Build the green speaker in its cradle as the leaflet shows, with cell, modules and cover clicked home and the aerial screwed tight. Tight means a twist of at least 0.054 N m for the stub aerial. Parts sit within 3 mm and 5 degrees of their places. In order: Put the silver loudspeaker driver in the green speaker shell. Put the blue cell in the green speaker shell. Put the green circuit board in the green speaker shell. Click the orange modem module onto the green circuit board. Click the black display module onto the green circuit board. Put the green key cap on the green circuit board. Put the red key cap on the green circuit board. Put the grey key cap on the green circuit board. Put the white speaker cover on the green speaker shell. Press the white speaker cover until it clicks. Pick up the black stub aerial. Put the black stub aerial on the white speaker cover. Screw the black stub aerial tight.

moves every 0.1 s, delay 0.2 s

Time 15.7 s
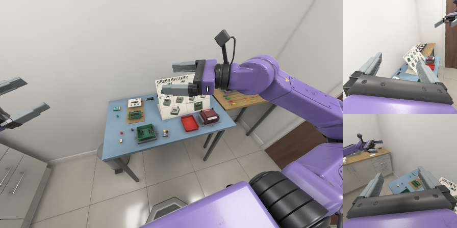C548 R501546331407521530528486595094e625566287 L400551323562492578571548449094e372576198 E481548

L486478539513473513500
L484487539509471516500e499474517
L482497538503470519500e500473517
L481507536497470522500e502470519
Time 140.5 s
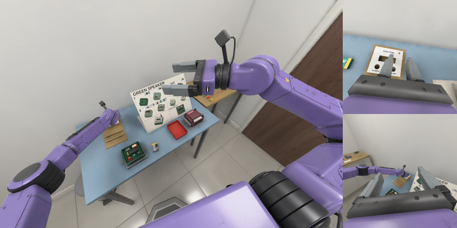C548 R501546331407521530528486595094e625566286 L398653389461565566586500551035e403598272 E481548

hold
hold
L499504502
L498509505
L497515508
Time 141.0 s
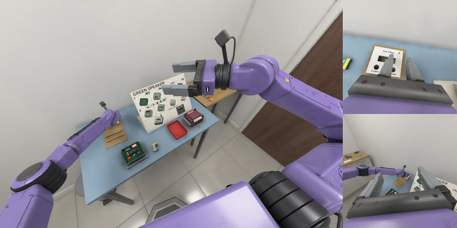C548 R501546331407521530528486595094e625566287 L398654389461564566586500551035e404598273 E481548

L496519510501501500500
L496522509
L496523509
L497521506
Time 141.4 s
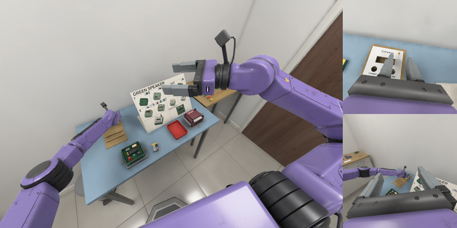C548 R501546331407521530528486595094e625566286 L397658391462564566586500550035e407600275 E481548

L498518504
L499513502
L499508501
hold
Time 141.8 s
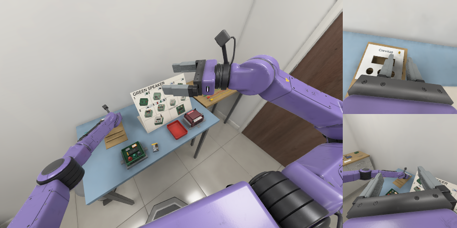C548 R501546331407521530528486595094e625566286 L396665393462564567587500550035e414602277 E481548

hold
hold
hold
L500500500500500500465
hold
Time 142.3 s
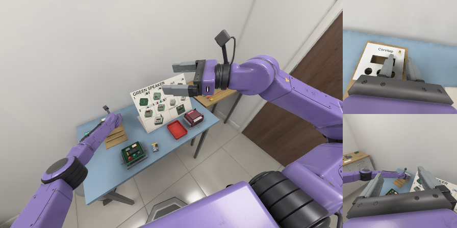C548 R501546331407521530528486595094e625566287 L396666394462564567587500550035e416603278 E481548

hold
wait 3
L500495500
L501490499
L503481496
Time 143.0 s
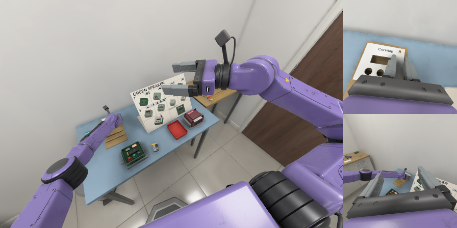C548 R501546331407521530528486595094e625566287 L396666394462564567587500550023e416603278 E481548

L507476490
L515473480e462493482
L522473469e457493476
L530476458499499500500
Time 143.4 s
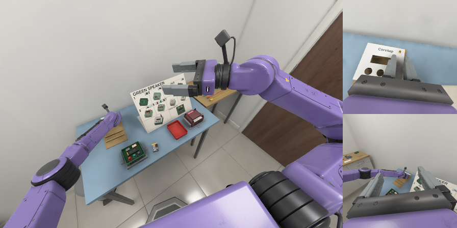C548 R501546330407521530528486595094e625566286 L397661392462564567587500550023e412601276 E481548

L536480450
L541485443499498500500
L544489439
L546491437500498500500
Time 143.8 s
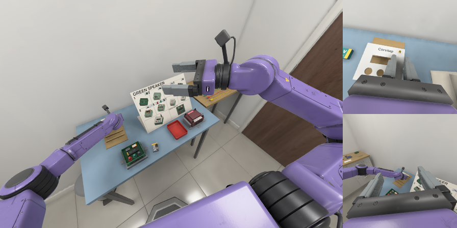C548 R501546331407521530528486595094e625566287 L406654380461564566586500550023e399599269 E481548

L547492436500498500500e483495484
L547492436e488496488
L547492435499498500500
L547492436499498500500
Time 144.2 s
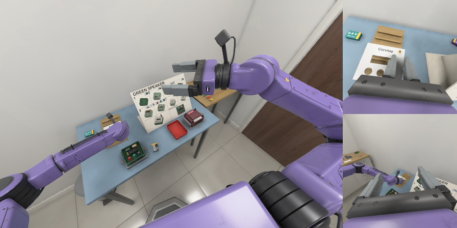C548 R501546331407521530528486595094e625566287 L420650361460564566586500552023e391596262 E481548

L547493436499498500500
L547493436499498500500
L546494438
L541499443499498500500
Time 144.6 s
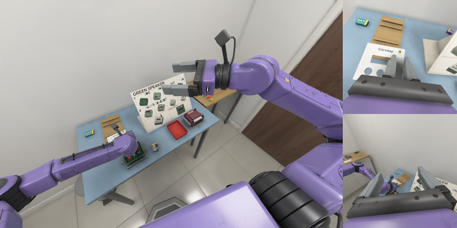C548 R501546331407521530528486595094e625566287 L434648342459564565585500553023e388594260 E481548

L535505452e513500515
L526510463
L519512474500499500500
L512512484
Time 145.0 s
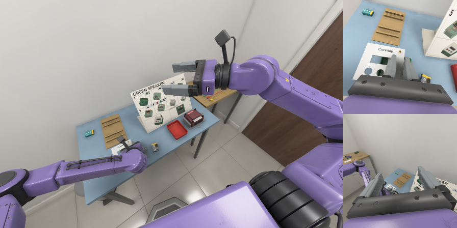C548 R501546331407521530528486595094e625566287 L446648325458564564584500555023e391592264 E481548

L506510492
L503507496
hold
hold
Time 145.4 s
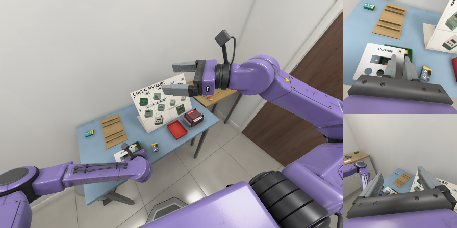C548 R501546331407521530528486595094e625566286 L450651320458564564583500555023e394594267 E481548

L500500500
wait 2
L501500504
L503501509
L505501516
L507502521
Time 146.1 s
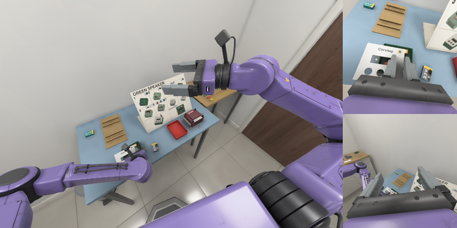C548 R501546331407521530528486595094e625566287 L450652320458564564583500555023e394595267 E481548

L508503523
L507503523501500500500
L506505518
L504506513
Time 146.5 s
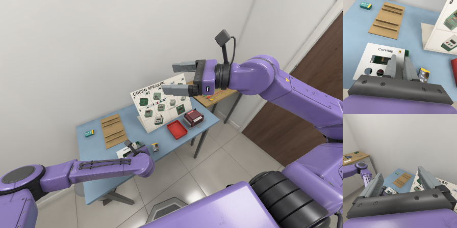C548 R501546331407521530528486595094e625566286 L452652325458564564583500555023e397596269 E481548

L503508507
L501509504
L501510502
L500509501
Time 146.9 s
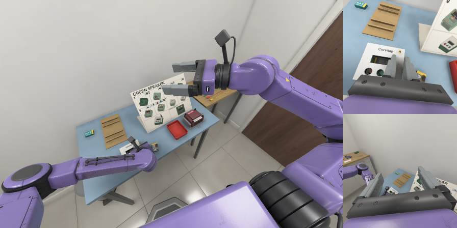C548 R501546331407521530528486595094e625566286 L454654330458564564583500555023e400597270 E481548

L500508500
L500506499
L500504499
hold
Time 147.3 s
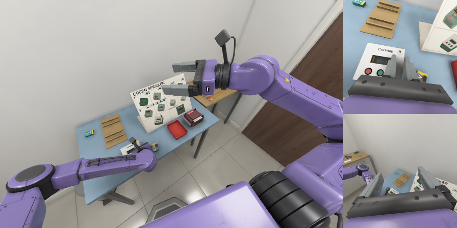C548 R501546331407521530528486595094e625566286 L454657331458564564583500555023e400599270 E481548

hold
L500501500
L500500500499500500510
L500500500499500500507
hold
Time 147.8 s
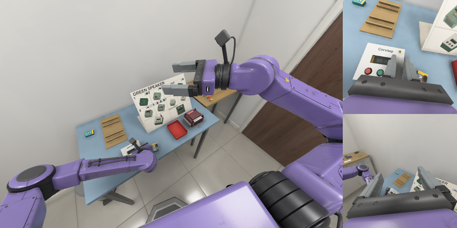C548 R501546331407521530528486595094e625566287 L454658331458564565583499555023e400600270 E481548

hold
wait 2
L500499500
L500498500
L500496500
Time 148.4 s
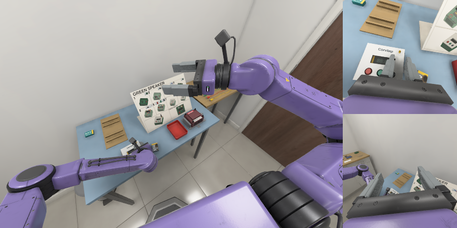C548 R501546331407521530528486595094e625566287 L454658331458564564583500555030e400599270 E481548

L500494500
L499492500500500500540
L496491498
L492492495
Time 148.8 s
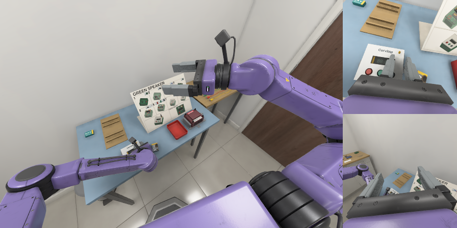C548 R501546331407521530528486595094e625566286 L454657331458564564583500555035e400599270 E481548

L487494491
L483496487
L481499486
L481501486
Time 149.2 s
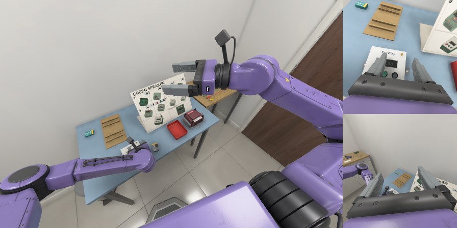C548 R501546331407521530528486595094e625566286 L451654329458564564583500555070e398597269 E481548

L485504489
L489505492
L493507496
L496509499
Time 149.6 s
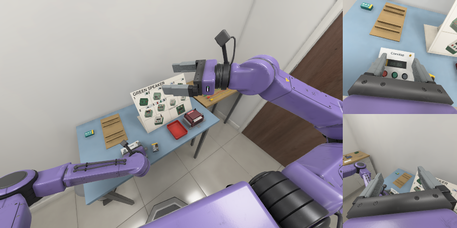C548 R501546331407521530528486595094e625566287 L446655325458564564583500555070e393596265 E481548

L497510501
L498511502
L498511501500500500500e502509497
L498513501
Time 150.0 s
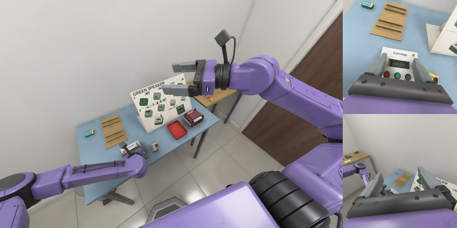C548 R501546331407521530528486595094e625566287 L445657325458564565583500555070e392597264 E481548

L498513501
L497514501
hold
L497514500
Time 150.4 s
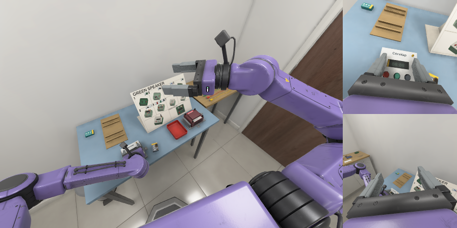C548 R501546331407520530528486595094e624566287 L444657326457562566584500555070e392598264 E481548

hold
hold
L498506500498500499500
L500499501499500500463
L507496505
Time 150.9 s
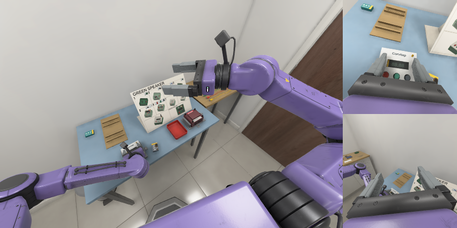C548 R501546331407520530528486595094e624566288 L444657327457561566584500555070e392598264 E481548

L515495509
L523495513499500499500
L528496514498500498500
L523499511497500498500
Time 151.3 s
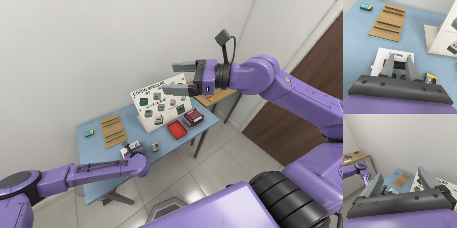C548 R501546330407521530528486595094e625566286 L447656327457562565584500555033e394598265 E481548

hold
L506503503
L501505501
L500505500
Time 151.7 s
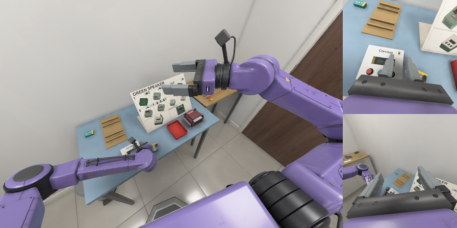C548 R501546330407521530528486595094e624566286 L453656330458564564583501555033e399598270 E481548

L500505499
L500504500
hold
hold
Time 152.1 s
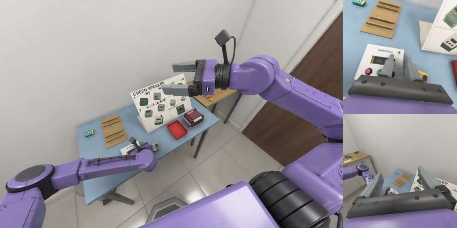C548 R501546331407521530528486595094e625566287 L454657330458565564584500555033e400599270 E481548

L500500500500500500467
hold
hold
L500500500
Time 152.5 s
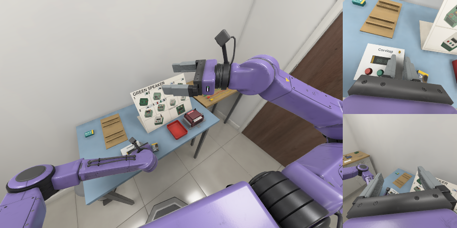C548 R501546331407521530528486595094e625566287 L454658330458565564584500555023e400599270 E481548

hold
hold
L500499500
L500497500
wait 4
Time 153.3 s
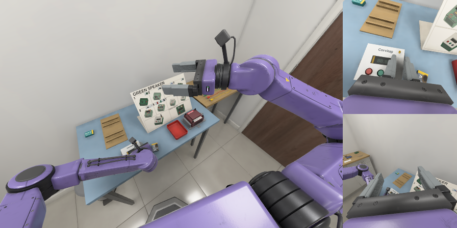C548 R501546331407521530528486595094e625566286 L454657330458565564584500555022e400599270 E481548

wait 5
L500501499
L500502499500500500510
L500502499500500500507
hold
hold
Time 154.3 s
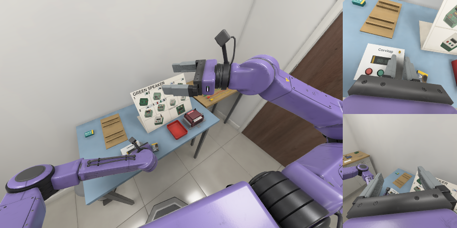C548 R501546331407521530528486595094e625566286 L454657330458565564584500555032e400599270 E481548

hold
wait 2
L500497500
L500492500
L500483500
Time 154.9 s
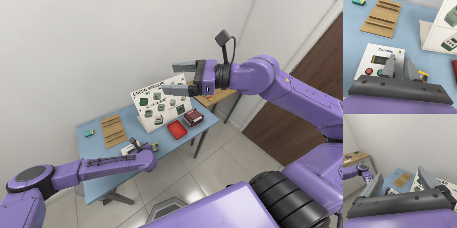C548 R501546331407521530528486595094e625566286 L454658330458565564584500555029e400599270 E481548

L500473500
L500462500
L500452500
L500444500e493471504
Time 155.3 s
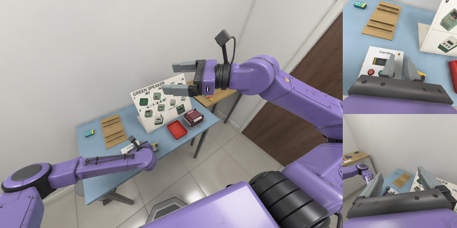C548 R501546331407521530528486595094e625566286 L454652330458565564584500555029e400597270 E481548

L500439500
L500437500
L499437500
L499442499
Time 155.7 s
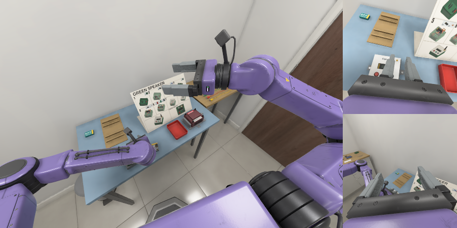C548 R501546331407521530528486595094e625566287 L454636331458565564584500555029e397589271 E481548

L500451499
L500463499
L500475500
L500485500
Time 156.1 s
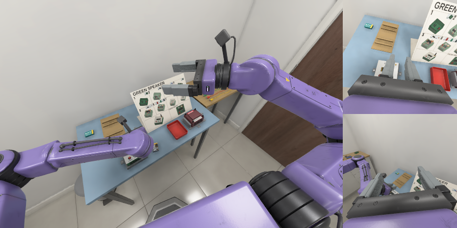C548 R501546331407521530528486595094e625566287 L454618330458565564584500555029e396578272 E481548

hold
hold
L500499500
hold
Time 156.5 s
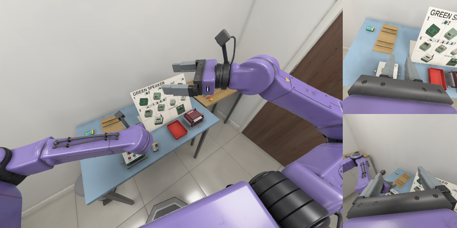C548 R501546331407521530528486595094e625566287 L454613330458565564584500555029e396574272 E481548

hold
B502500497
B506500490
B513500478
B520499465
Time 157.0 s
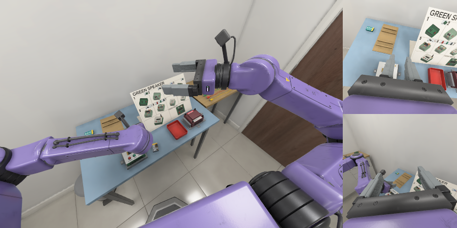C548 R501546331407521530528486595094e625566287 L454613331458565564584500555029e396574272 E481548

R501501503 L501501503 B527499453
B533498444
B538498437
R501500501 L501500501 B542497430
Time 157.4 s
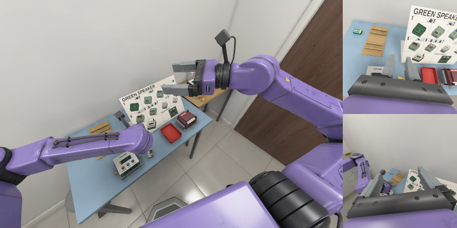C548 R501546331407521530528486595094e624566288 L454613331458565564584500555029e396574269 E481548

L501500501 B545497425
B547497421
B548496419
R502500501 B548496418
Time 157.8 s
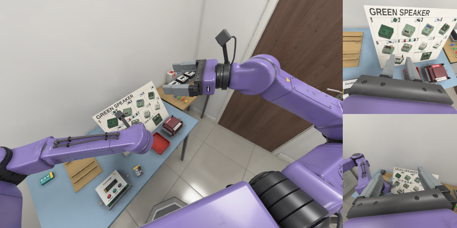C548 R501546330407521530528486595094e624566288 L454613331458565564584500555029e396574267 E481548

R502500500 B547496421
B545497427
B541497432
B536498439
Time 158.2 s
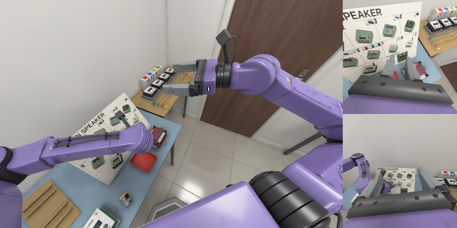C548 R501546331407521530528486595094e624566287 L454613331458565564584500555029e396574267 E481548

B531498447
B526498458
R500499498 L500499498 B519499468
B512499481
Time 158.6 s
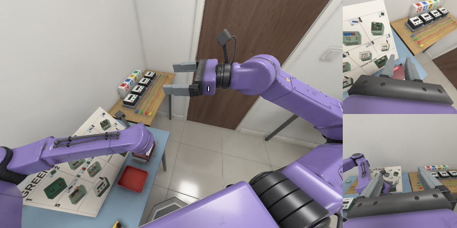C548 R501546330407521530528486595094e624566287 L454613330458565564584500555029e396574269 E481548

R498499497
L498499497
R498499497
hold
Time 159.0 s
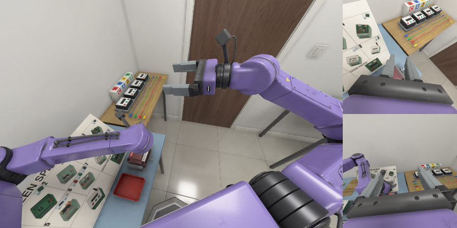C548 R501546330407521530528486595094e625566286 L454613330458565564584500555029e396574272 E481548

hold
hold
hold
hold
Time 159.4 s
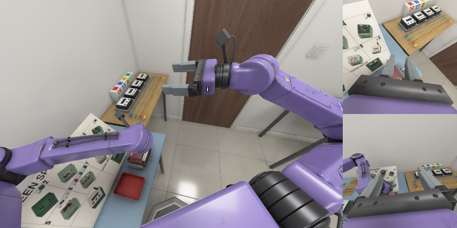C548 R501546331407521530528486595094e625566287 L454613331458565564584500555029e396574272 E481548

hold
L492496500498502499500
L483492500496504497500
L470486501492507495500
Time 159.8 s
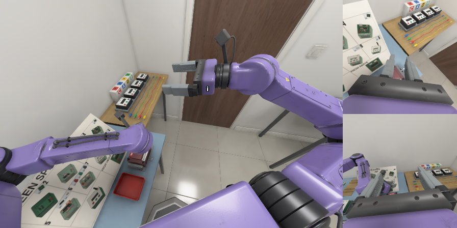C548 R501546331407521530528486595094e625566287 L454613331458565564584500555029e396574272 E481548

L458481500489510494500
L447477500487513493500
L439475499485515492500
L435475499483516492500
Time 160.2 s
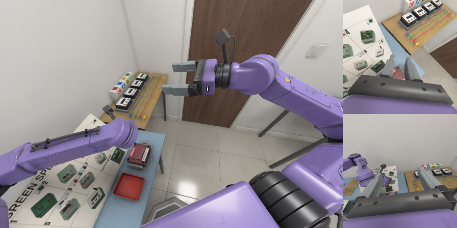C548 R501546331407521530528486595094e625566286 L445609331466572561587501549029e389576265 E481548

L433476499482516493504
L432480499482517493500
L433483498482517494503e486493467
L433486498481517495500e490493477
